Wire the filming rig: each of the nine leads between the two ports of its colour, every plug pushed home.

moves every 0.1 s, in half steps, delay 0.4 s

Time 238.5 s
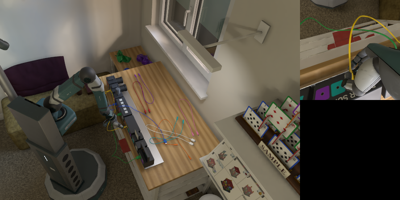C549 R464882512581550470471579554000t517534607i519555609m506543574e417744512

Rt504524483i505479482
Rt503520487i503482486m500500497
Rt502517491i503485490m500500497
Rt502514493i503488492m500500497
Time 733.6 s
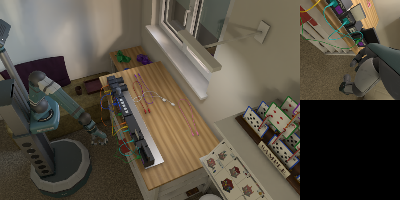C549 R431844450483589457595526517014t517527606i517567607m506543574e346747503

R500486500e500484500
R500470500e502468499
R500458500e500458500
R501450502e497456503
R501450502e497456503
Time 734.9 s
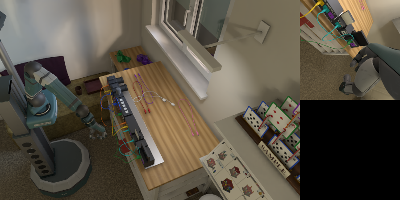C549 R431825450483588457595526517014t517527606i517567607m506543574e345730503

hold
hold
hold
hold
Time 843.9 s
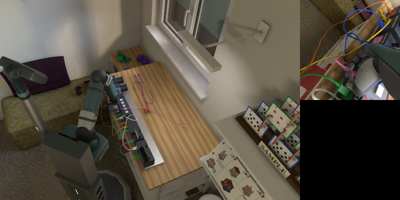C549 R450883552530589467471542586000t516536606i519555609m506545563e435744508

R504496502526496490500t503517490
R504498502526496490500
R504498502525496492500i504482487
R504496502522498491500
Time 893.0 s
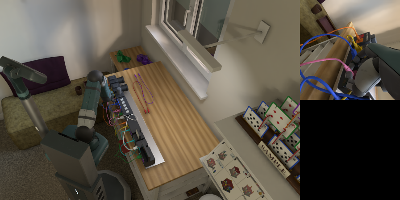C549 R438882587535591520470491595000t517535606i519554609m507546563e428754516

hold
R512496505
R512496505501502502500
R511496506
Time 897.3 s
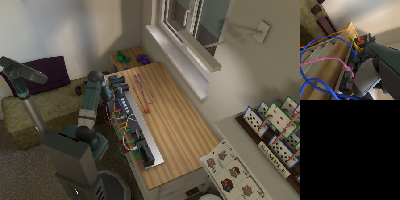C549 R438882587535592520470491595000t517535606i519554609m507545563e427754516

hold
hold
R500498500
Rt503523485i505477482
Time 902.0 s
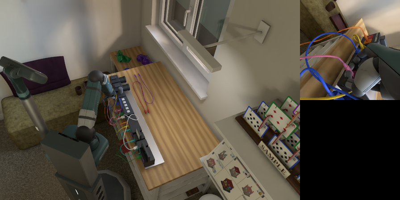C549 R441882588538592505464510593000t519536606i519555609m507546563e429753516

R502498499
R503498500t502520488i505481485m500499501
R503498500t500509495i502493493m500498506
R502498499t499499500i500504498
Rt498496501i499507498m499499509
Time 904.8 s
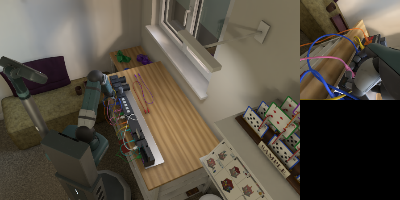C549 R440882587538592506463509593000t518536606i519557607m507543571e428753516

R503498497
R504498499t503523484m500501497
R506498500
R508498501500502500500
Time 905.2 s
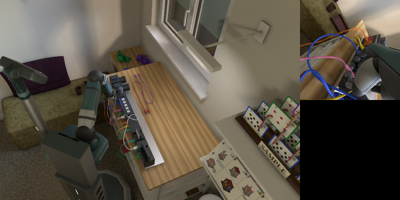C549 R440882587538592506463510593000t518536606i519557608m507543567e428753516

R510498502
R508498503i505477484m500501499
R510498505
hold
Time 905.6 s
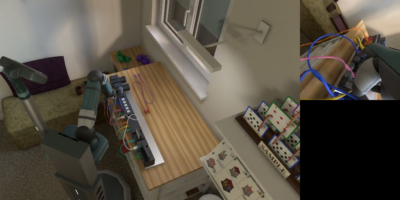C549 R440882587538592505463510593000t518537606i519557608m507544563e428753516

R510498505501502502500
R511498506
R512498505
hold
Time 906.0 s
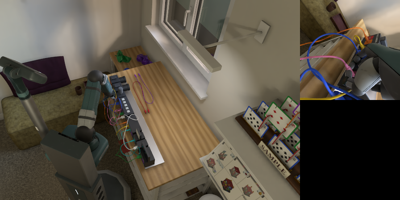C549 R441882587538592505464510593000t519537606i519557609m507545562e428753516

hold
hold
hold
R503500500500500500500
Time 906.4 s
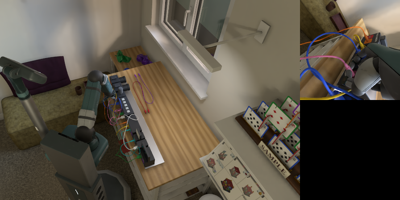C549 R441882587538592505464510593000t519538606i519556609m507545562e429753516

hold
R503500500
hold
R500500500500500500500
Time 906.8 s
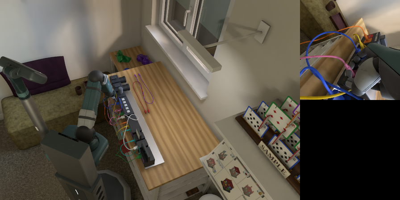C549 R442882588538592505465510593000t519538606i519556609m507545562e429753516

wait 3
R503500500t503522485i505478483
R504498502t502519488i504481486m500499502
R505498503t501508495i502492493m500499505
R503498503t499495501i499506498m499498510
R501498502t499490501i499510499m499500508
R497496500t498489502i498511500m500500506
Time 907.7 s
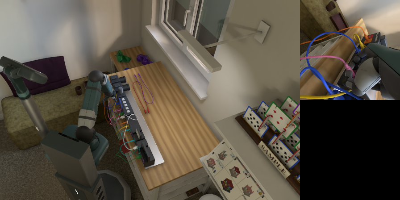C549 R442882587538592505464510593000t518538606i519556609m507545562e429753516

R493494498t499490501i499507501
R489484496500498500500t499496500i499502500m500500502
R485472495
R478458493500496500500t500501499i500499500
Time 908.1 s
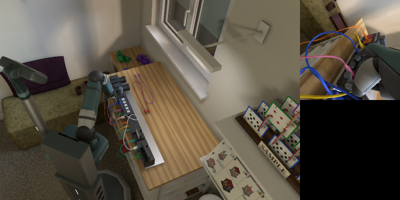C549 R442882588538592505464510593007t518532606i518563607m506544571e429753516

R471448491500496500500t500502499
R466434485500498503500t500501500
R464418481500502506500t500501500
R472402477498512513500
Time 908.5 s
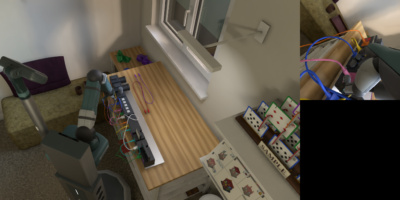C549 R439878587538592506463510592015t517526607i517567607m506544574e428750514

R482390476496522520500
R492386475496532522500
R499394472494538527500
R508422469494542527500
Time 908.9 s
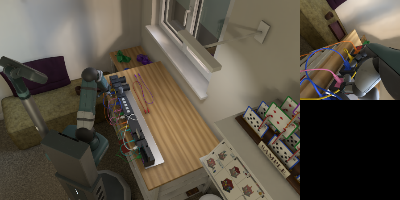C549 R432862583535594506462508592013t517527606i517567607m506544574e424739505

R518452469494546527500
R525478468494548527500
R531492465494550527500
R537498460496552525500
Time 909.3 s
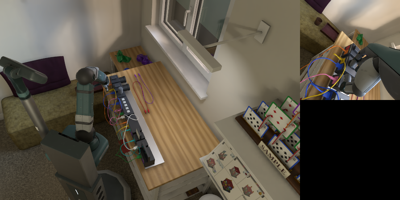C549 R430839577518598497485506599013t517527606i517567607m506544574e422726489

R541498453497552524500
R546500443499552523500
R551500437497554521500
R554498434497554521500
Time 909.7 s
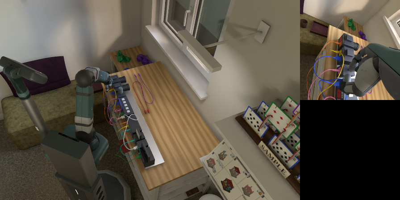C549 R434835569495599490520511597013t517527606i517567607m506544574e424722481

R555498433499554520500
R555500430500554518500
R554500428500554518500
R555498430500556518500
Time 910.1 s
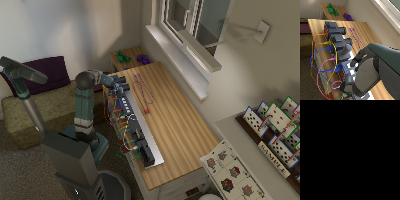C549 R443834557475597495554518582013t517527606i517567607m506544574e426719473

R555498430499556517500
R554498431500556516500
R552498432502554514500
R551500434502554514500
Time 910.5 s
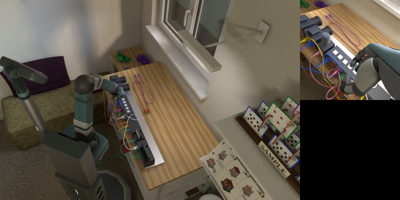C549 R453834543462592509580528554013t517527606i517567607m506544574e427716464

R550500432502556514500
R551498434502556514500
R550498432503556513500
R550500432503558513500
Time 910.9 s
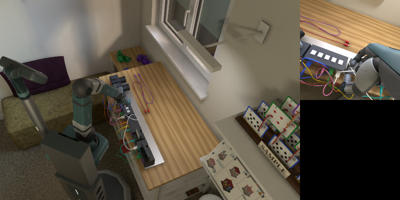C549 R463833530458587527591538518013t517527606i517567607m506544574e426714456

R548498434503558513500
R549498435503558513500
R548498434505558512500
R548498434505558512500
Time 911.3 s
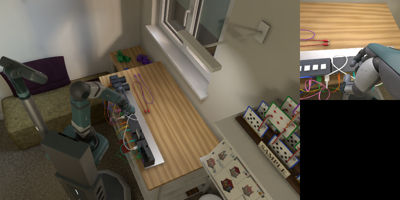C549 R471833518463582544587547485013t517527606i517567607m506544574e424714451

R548498434504558510500
R549498435505556509500
R548498436505556509500
R547498435505556509500
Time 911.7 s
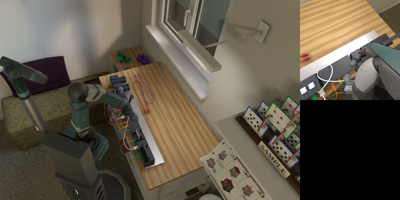C549 R483832504481577562565557449013t517527606i517567607m506544574e422713447

R548498434505558509500
R548498434505558509500
R549498435505558509500
R549498435505558509500
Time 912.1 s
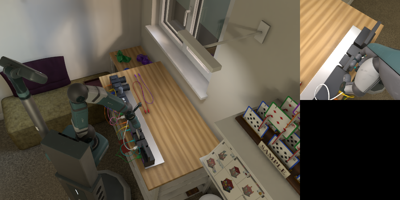C549 R493832492504573568534563430013t517527606i517567607m506544574e422713446

R550498432505558509500
R550498432507558508500
R551498434507558508500
R551498434505556506500
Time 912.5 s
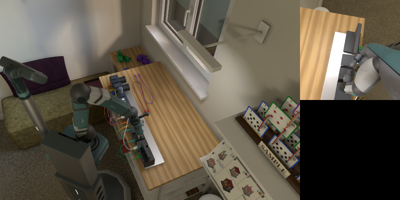C549 R503831478528571564497567426013t517527606i517567607m506544574e425713447

R551498434505556506500
R549496435507556508500
R548496436504556507500
R546498441505554506500
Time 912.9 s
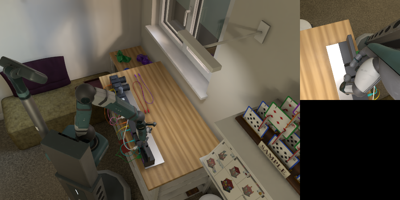C549 R513831466547571553467569436013t517527606i517567607m506544574e432714447

R542498447505552506500
R531498459504540505500
R520498474503524503500
R509498486501512502500
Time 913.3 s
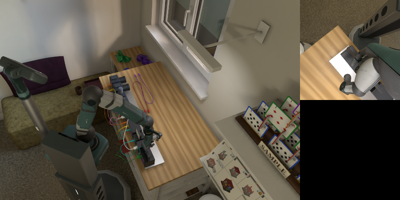C549 R526830450562573529438568462013t517527606i517567607m506544574e440716446

R503500495500504500500
hold
hold
hold
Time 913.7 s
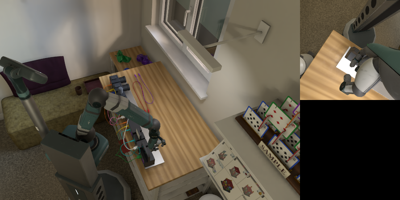C549 R532830442565574515428567480013t517527606i517567607m506544574e447718444

Rt501498504i499504506
Rt501488514i498516515
Rt500473518i497530517
Rt498466513i499533509
Rt498473504
Rt498486499i501509498
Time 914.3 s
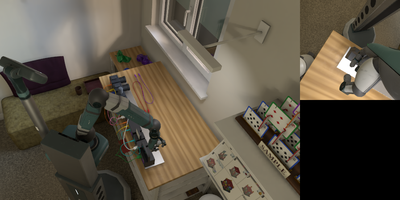C549 R532830441565574514428567481014t517527607i517568609m506544574e447718444

Rt499494498
Rt499497499
hold
hold
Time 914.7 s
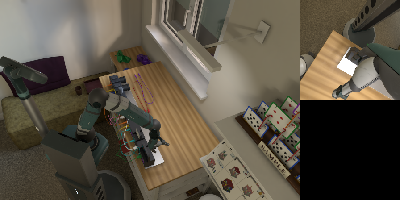C549 R532830441565574514428567481065t516494625i515603624m506544574e447718444

hold
B500500501
B498500507
B494500518
B489500530
R498498501 B485499541
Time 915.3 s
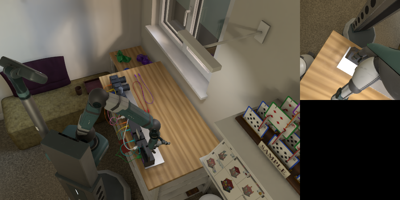C549 R532830441565574514428567481072t515488623i515605624m506544574e447718444

B482499551
B480499559
B477499565
R500500500 B475498572
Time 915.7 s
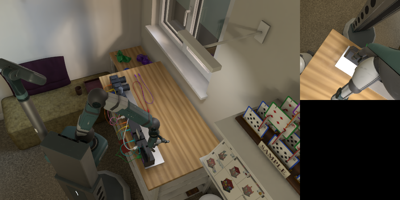C549 R531830445565574517429567478072t515488623i515605624m506544574e446718443

B474498577
B473498577
B472498577
B473498577
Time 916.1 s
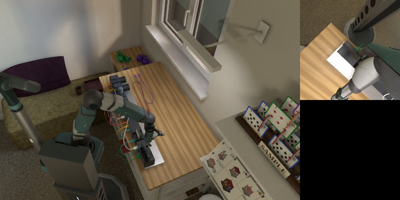C549 R524830457561574528434567466072t515488623i515605624m506544574e440718441

B474498575
B476498570
B478498564
B480498557
